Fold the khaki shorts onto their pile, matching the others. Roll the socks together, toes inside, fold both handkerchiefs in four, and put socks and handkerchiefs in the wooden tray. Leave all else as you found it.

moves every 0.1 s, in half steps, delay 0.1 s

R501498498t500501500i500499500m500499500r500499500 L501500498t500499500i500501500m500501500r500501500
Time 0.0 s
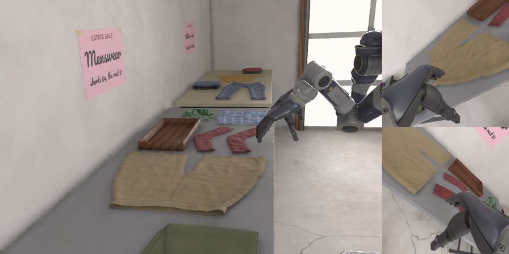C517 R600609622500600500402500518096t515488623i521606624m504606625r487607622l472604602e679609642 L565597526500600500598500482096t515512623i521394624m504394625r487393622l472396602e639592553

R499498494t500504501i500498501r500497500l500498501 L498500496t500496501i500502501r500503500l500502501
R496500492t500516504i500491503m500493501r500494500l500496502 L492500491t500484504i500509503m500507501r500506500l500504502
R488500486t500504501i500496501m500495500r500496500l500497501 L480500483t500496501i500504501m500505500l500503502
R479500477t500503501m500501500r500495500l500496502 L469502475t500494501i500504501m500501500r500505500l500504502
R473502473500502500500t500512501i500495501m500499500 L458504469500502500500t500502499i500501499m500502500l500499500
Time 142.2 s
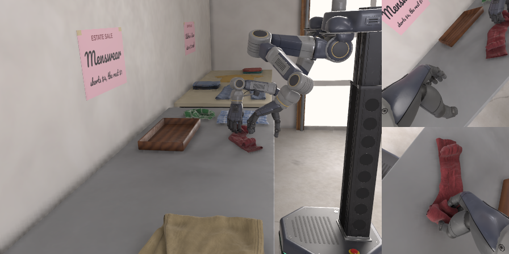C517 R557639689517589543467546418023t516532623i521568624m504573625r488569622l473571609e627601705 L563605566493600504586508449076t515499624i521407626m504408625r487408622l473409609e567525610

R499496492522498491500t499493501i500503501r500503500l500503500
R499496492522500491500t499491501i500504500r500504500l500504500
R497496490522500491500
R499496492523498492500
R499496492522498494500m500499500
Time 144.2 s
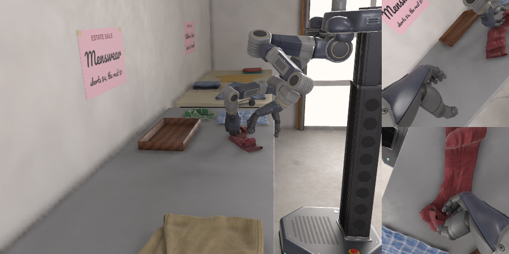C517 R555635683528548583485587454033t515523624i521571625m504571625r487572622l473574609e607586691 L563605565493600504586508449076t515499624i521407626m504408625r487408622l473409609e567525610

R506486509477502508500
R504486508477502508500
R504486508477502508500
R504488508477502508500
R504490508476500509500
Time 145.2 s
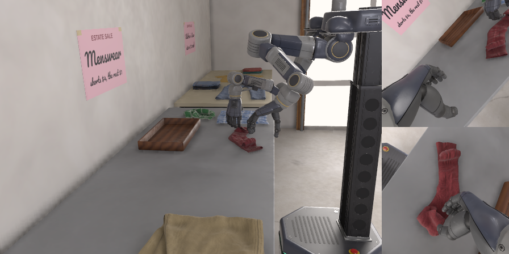C517 R556630688517586547470550419033t515523624i521571625m504571625r487572622l473574609e621599703 L563605566493600504586508449076t515499624i521407626m504408625r487408622l473409609e567525610

R512492524472502511500i500501500m500501500
R512496524472502511500
R511498523473502510500r500501500l500501500
R509500522474502508500
R509502519477502508500
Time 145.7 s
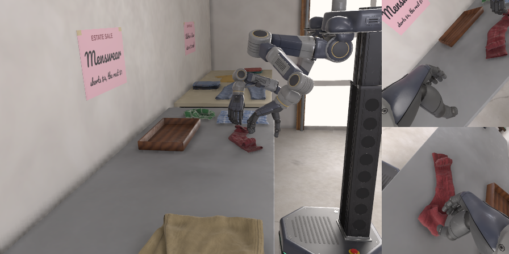C517 R558630692509597525465526410035t515522624i521572625m504572625r487572622l473574609e629602706 L563605566493600504586508449076t515499624i521407626m504408625r487408622l473409609e567525610

R510504517478502509500
R508504516480502507500t500499500
R508504513480502507500
R509506514481502509500
R509508514482502507500
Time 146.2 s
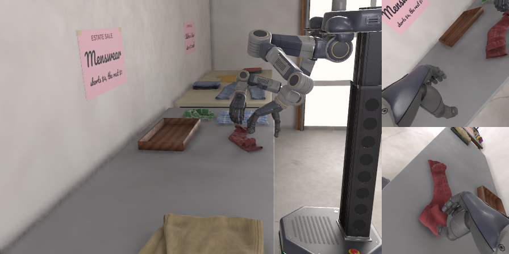C517 R560631696502600504462504408036t515521624i521572625m504572625r487573622l473575609e635605707 L563605566493600504586508449076t515499624i521407626m504408625r487408622l473409609e567525610

R508508513482502507500i500501500m500501500r500501500l500501500
R506510512485502507500
R507510510486502505500
R504504505492502504500
hold
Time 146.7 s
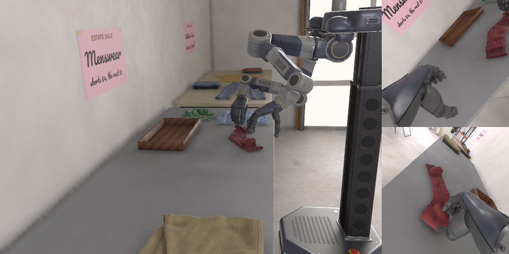C517 R561634698495599489460488409037t515521624i521573625m504573625r487574622l473575609e640606707 L563605566493600504586508449076t515499624i521407626m504408625r487408622l473409609e567525610

R503500500500500500500
hold
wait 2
R505506504500502500500
R506514505500506500500
R506518505500508500500
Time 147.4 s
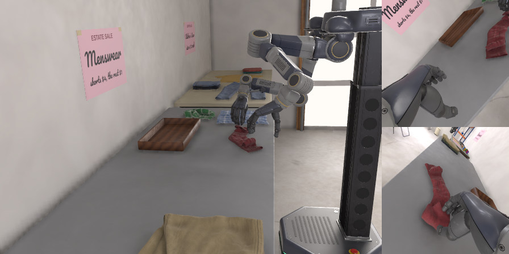C517 R562635699495599489459488410037t515521624i521573625m504573625r487574622l473575609e641606707 L563605566493600504586508449076t515499624i521407626m504408625r487408622l473409609e567525610

R508516503
R506516502500502500500
R503518502
R502518501
R500518500
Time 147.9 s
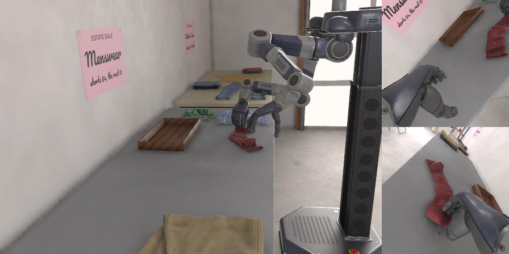C517 R563640699495599489456488411037t515521624i521573625m504573625r487574622l473575609e644607706 L563605566493600504586508449076t515499624i521407626m504408625r487408622l473409609e567525610

R501520498
R503518500
R503510500
R503506500500502500500
hold
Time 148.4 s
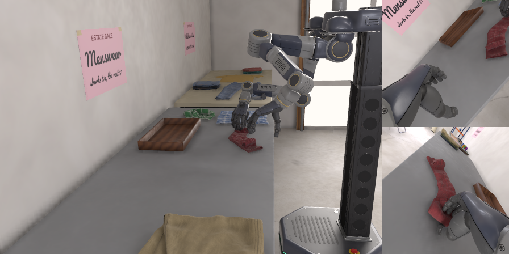C517 R562644699494599489456488411036t515521624i521572625m504572625r487573622l473575609e645607706 L563605566493600504586508449076t515499624i521407626m504408625r487408622l473409609e567525610

Rt501499500m500501501
Rt501500500r500497500l500497500
R503506500500500500500t501505499i500498500m500500501r500495500l500495500
R501506498499500502500t501509499i500496500m500499500r500495500
R501504498497500500500t501512498i500495499m500498500l500497500
R501504498t500506499r500498500l500498500
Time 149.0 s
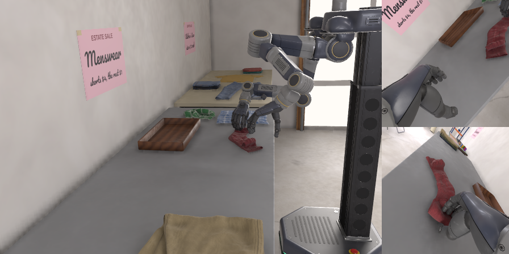C517 R562644699493599488456486411028t515527623i521570625m504571624r487569622l473571609e645607706 L563605566493600504586508449076t515499624i521407626m504408625r487408622l473409609e567525610

R500504497497500500500t500507498i500495499m500498500r500497500l500497500
Rt500506499i500495499m500498500
R501504498m500498500r500498500l500498500
R502504497500500500500t500504500i500496500r500498500l500498500
R502502497497500500500i500496500m500498501r500498500l500498500
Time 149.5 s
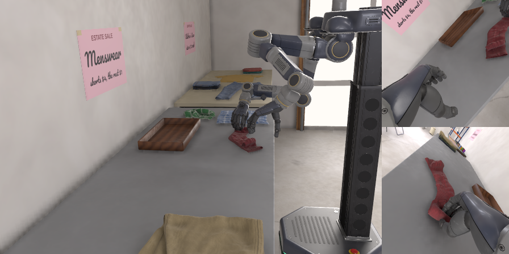C517 R562644698493599486456484412015t516537622i521566624m504567624r487565621l473567609e645607706 L563605566493600504586508449076t515499624i521407626m504408625r487408622l473409609e567525610

R501502498t500503500i500496500r500498500l500498500
R501504498t500503499i500496499m500498500r500497500l500497500
R501504496499500502500t501503499i500495499m500498500r500497500l500497500
Rt501503499m500498500l500497500
R501502498498500499500
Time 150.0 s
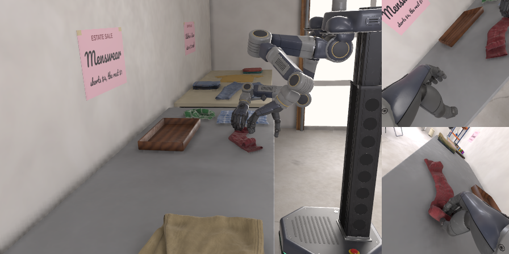C517 R561644697491598484456482412008t516539622i521561624m504562623r487561621l473563609e645607706 L563605566493600504586508449076t515499624i521407626m504408625r487408622l473409609e567525610

R501502498498500499500r500499500
R501502498t500504499i500497500l500499500
R502502497497500500500m500500501r500499500
R501502496m500499501l500499500
Rt501505499i500496499r500499500l500499500
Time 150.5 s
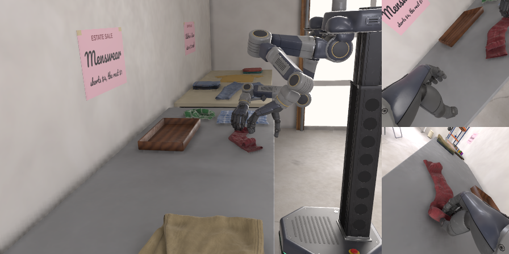C517 R561644696491598482456480412006t515539622i521560624m504561624r487560621l473561609e645607706 L563605566493600504586508449076t515499624i521407626m504408625r487408622l473409609e567525610

R501502496m500499500r500498500l500499500
R501502496m500499500l500498500
R500502497499500502500t501506498i499496499m500499500
R501502498r500499500
Rm500499500
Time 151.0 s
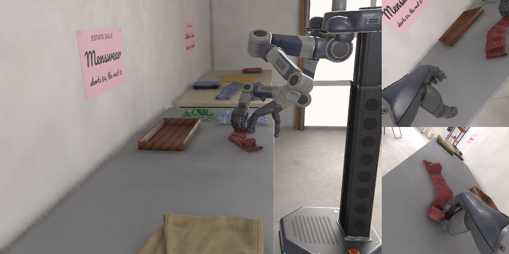C517 R560644695490598482456479412005t515540622i521559624m504560624r487558621l473559609e645607706 L563605566493600504586508449076t515499624i521407626m504408625r487408622l473409609e567525610

Ri500496499
Rr500499500
hold
Rm500499500l500499500
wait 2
R501496498506498495500
R500488497513498492500
R499486494516498492500
R499484494518496493500i500496499
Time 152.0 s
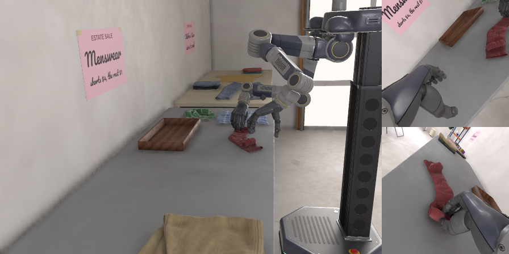C517 R560642695494599488456486411004t515540622i521559624m504560624r487557621l473558609e643607706 L563605566493600504586508449076t515499624i521407626m504408625r487408622l473409609e567525610

R498484496519496491500t501506498
R501484496519496491500
R499486494518496493500
R498486493518496493500
R498486493519498491500
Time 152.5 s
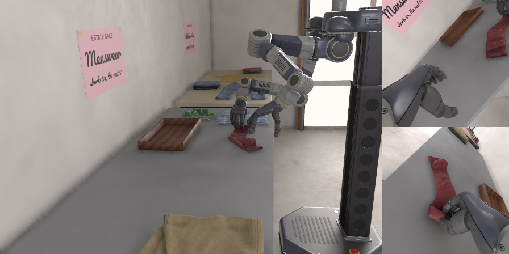C517 R560639694501600504459504409004t515540622i521559625m504560624r487557621l473558609e639606706 L563605566493600504586508449076t515499624i521407626m504408625r487408622l473409609e567525610

R499488492519496491500
R499488492519496491500
R497488490522496491500t501506498
R497490488522496491500
R498490486520496493500
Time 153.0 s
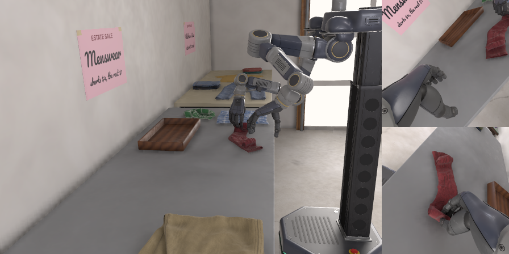C517 R559635693509597523464524410004t515540622i521559625m504560624r487557621l473558609e633604706 L563605566493600504586508449076t515499624i521407626m504408625r487408622l473409609e567525610

R497490488520496493500r500499500
R497492488523496492500m500498500
R496496485523496492500
R496496485520496493500
R496498485520496493500t501507498
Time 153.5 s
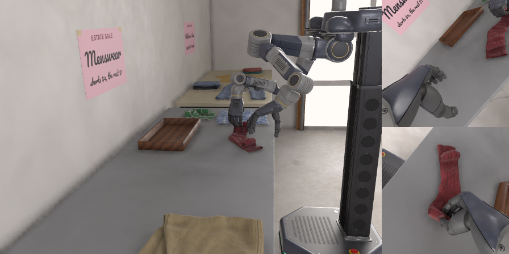C517 R558633689515589543470546416004t516540622i521559625m504559624r487556621l473558609e625601704 L563605566493600504586508449076t515499624i521407626m504408625r487408622l473409609e567525610

R496502485523494492500i500495498
R496502485525494493500i500495499l500499500
R496502485525496493500r500499500
R496504485522496494500
R496506485522496494500i499495498m500498499l500499500
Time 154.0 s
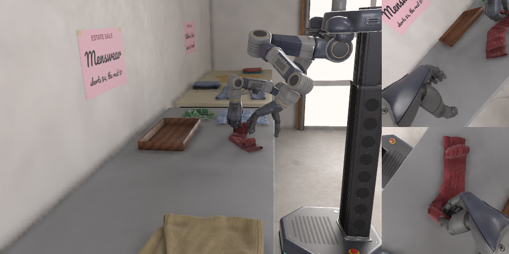C517 R556633685519574565478567429003t516540623i521558625m504559625r487555621l473557609e616595700 L563605566493600504586508449076t515499624i521407626m504408625r487408622l473409609e567525610

R498506486522496494500
R498506486519496494500
R498506489516496495500t501508498
R499504492515496496500
R499504492514496498500
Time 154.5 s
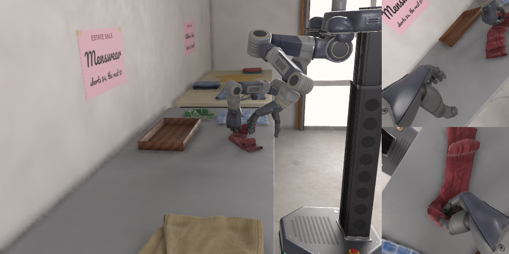C517 R555635682521559578485581443003t515540623i521558625m504559624r487555621l473556609e610590695 L563605565493600504586508449076t515499624i521407626m504408625r487408622l473409609e567525610

R499506492514498498500t501508497i500494499m500498500r500499500
R499506492512498497500
R500506493511498498500m500497499l500499500
R501504496510498500500t501509497r500499500
R501504496508498499500m500497499
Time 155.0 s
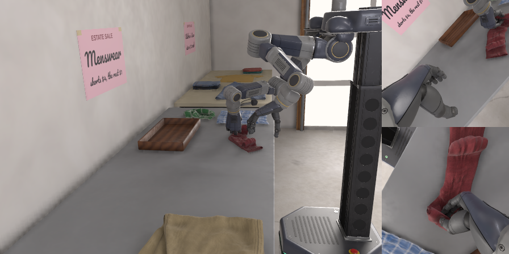C517 R554636680520549585488587453003t515540623i521558625m504558625r487554622l473556609e608587691 L563605565493600504586508449076t515499624i521407626m504408625r487408622l473409609e567525610

R501504496510498497500
R502506497507498498500i500494498r500499500
R501502498503498500500l500499500
R502500501
hold
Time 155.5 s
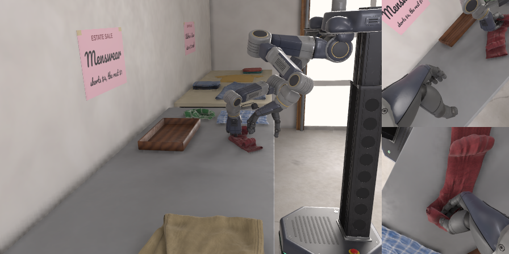C517 R554637679520542589491591459003t516540623i521558625m504558625r487553622l473555609e606585687 L563605565493600504586508449076t515499624i521407626m504408625r487408622l473409609e567525610

hold
hold
hold
R501500496490500503500i499494498
R500502493479500505500t500505498i499496498m500499499r500502500l499503500
R501502496474500505500t500498500i500501499m500502500r500506500l499506500
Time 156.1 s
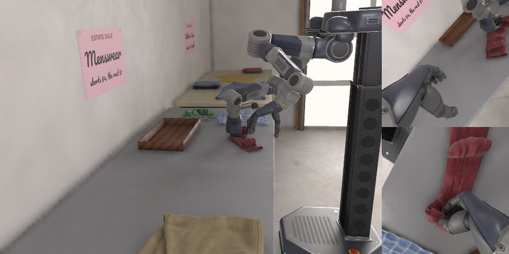C517 R554638678519547586490588454003t516540623i521558625m504558625r487553622l473555609e606585688 L563605565493600504586508449076t515499624i521407626m504408625r487408622l473409609e567525610

R501500498474500505500t499492501i500504500m500504501r500509500l500509500
R501498498476502505500t499491501i500505501m500505501r500508500l500508500
R501496496476500505500t500492501i500505501r500506500l500506500
R502498497475500507500i500503500m500503500
R501498498475500507500t500497500i500503500m500503500r500503500l500503500
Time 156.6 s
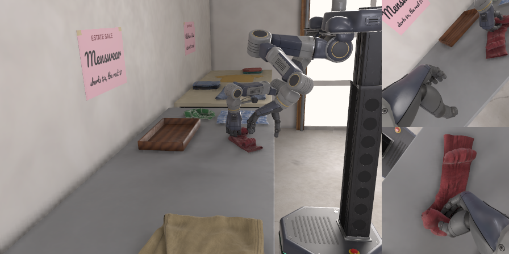C517 R553638676516567572485574434018t515530624i521563626m504563625r487564622l472566609e611591694 L563605565493600504586508449076t515499624i521407626m504408625r487408622l473409609e567525610

R501498498476500505500t500498500
R501498498476500505500t500497500i500503500m500503500r500503500l500503500
R501498498474500505500t500497500i500503500m500503500r500503500l500503500
R501498498474500505500t500497500i500503500m500503500r500503500l500503500
R503498500475500507500t500497500i500503500m500503500r500503500l500503500
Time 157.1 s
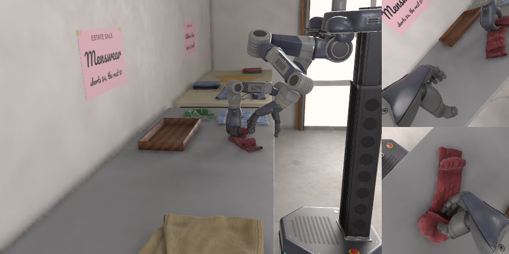C517 R553639674512584554482555418026t515526624i521568625m504568625r487568622l472570609e616595698 L563605565493600504586508449076t515499624i521407626m504408625r487408622l473409609e567525610

R503498500476500505500t500497500i500503500m500503500r500503500l500503500
R502498501478500503500
R501498498479500505500t500497500i500502500m500502500r500502500l500502500
R501500498479500505500t500498500
R503502500482500504500t500498500i500502500m500502500r500502500l500502500
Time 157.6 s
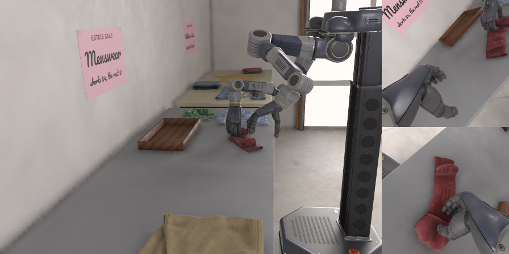C517 R552639673507594532480533408035t515522624i521572626m504572625r487572622l472574609e622599701 L563605566493600504586508449076t515499624i521407626m504408625r487408622l473409609e567525610

R502502501482500504500
R502502501482500504500t500498500r500502500l500502500
R502502501483500503500i500501500m500501500
R503502500485500504500i500501500m500501500
R503502500485500504500l500501500
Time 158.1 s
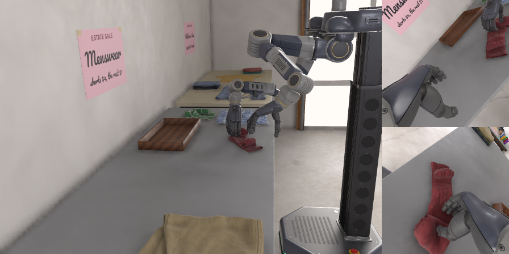C517 R552640672504598518479518404038t514520624i521573626m504573625r487574622l472576609e625601702 L563605566493600504586508449076t515499624i521407626m504408625r487408622l473409609e567525610

R502502501485500504500t501499500i500501500m500501500r500501500l500501500
R502502501485500504500l500501500
R503500502485500504500t500498500i500501500m500501500r500501500l500501500
R503500502485502504500l500501500
R502502501485500504500i500501500m500501500r500501500l500501500
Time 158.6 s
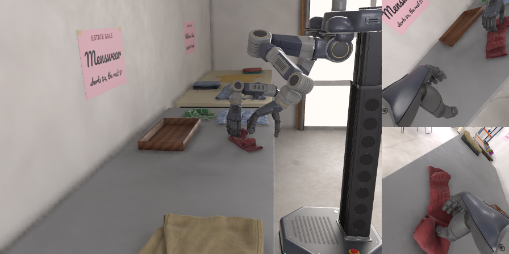C517 R552640672500600503478503402041t515519624i521575626m504575626r487575622l472577609e628602703 L563605566493600504586508449076t515499624i521407626m504408625r487408622l473409609e567525610

R502504501488500503500t500499500
R502504504489500502500
R503502502492500501500
Rt501500500
hold
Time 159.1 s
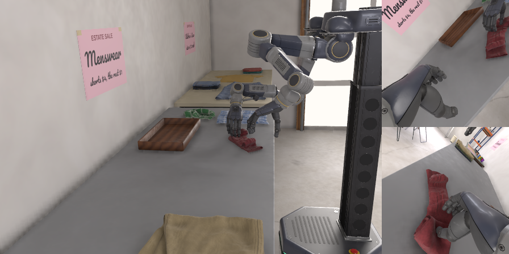C517 R552641671498600493478493403043t515517624i521575626m504576626r487576622l472578609e630603704 L563605566493600504586508449076t515499624i521407626m504408625r487408622l473409609e567525610

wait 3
R503498500
R503494500
R503484500
R504476501
R503468502
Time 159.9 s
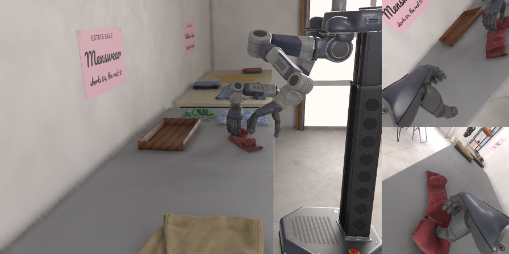C517 R552638671498600493478493403043t515517624i521575626m504576626r487576622l472578609e630603704 L563605566493600504586508449076t515499624i521407626m504408625r487408622l473409609e567525610

R502466507497498500500
R505470516496496502500
R508476526494496501500
R509482532494496501500
R508490533494498501500
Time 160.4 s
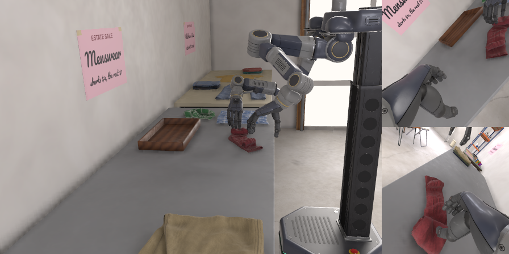C517 R553631675498599490481490402043t515517624i521575626m504576626r487576622l472578609e629603704 L563605566493600504586508449076t515499624i521407626m504408625r487408622l473409609e567525610

R509496534
R511502536497498500500
R509506532
R508508526
R507506518
